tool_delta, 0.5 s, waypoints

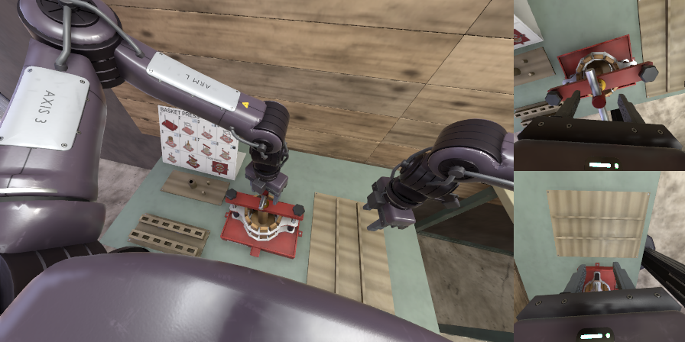R 314 489 190, 0 100 1, -15 0 -99, 50. L 24 513 275, 0 100 0, 81 0 -58, 70. Base. Camera 791, 0 82 58, 100 0 0

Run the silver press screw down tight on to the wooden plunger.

R500500500 L494486462501501485500 B500500500
